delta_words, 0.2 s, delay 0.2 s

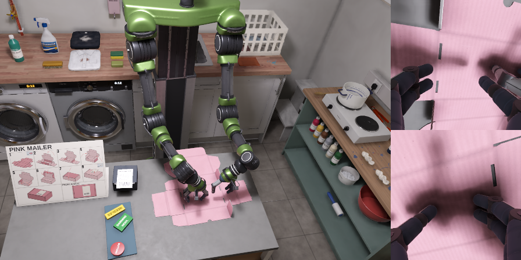R 123 1333 850, 0 100 0, -100 0 -6, 51, tips 0 -35 146, 12 32 147, -12 32 147. L 253 1289 878, -19 98 -7, -93 -20 -29, 64, tips 0 41 146, 12 -40 147, -12 -40 146. Base. Camera 1354, 7 70 71, 100 -9 0

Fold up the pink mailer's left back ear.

R left 21 up 12 away 11 tipaway 1 ccw 1 tipright 4 close 22t500517497i500487498m500487498 L left 12 down 7 near 5 tipaway 1 cw 1 tipright 2 open 6t500502500i500497500m500497500 B500500500
